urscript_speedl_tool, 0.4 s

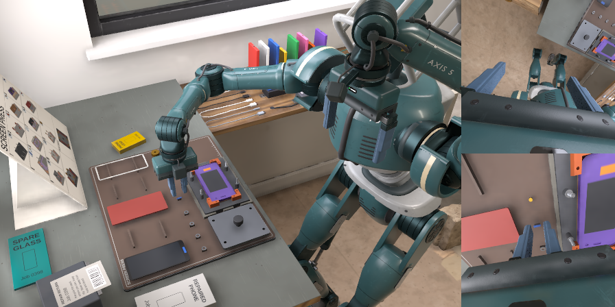R -159 892 927, 1 100 0, 91 -1 41, 21. L 207 500 647, 0 100 0, -56 0 83, 110. Base. Camera 936, -1 64 77, 100 2 0

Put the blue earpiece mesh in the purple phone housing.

speedl(in_tool([0.001, -0.002, 0.005, 0.00, 0.00, 0.00]), a=5) # right
rq_move(207) # right
speedl(in_tool([0.000, 0.000, 0.000, 0.00, 0.00, 0.00]), a=5) # left
rq_move(0) # left
set_base([0.000, 0.000, 0.000])
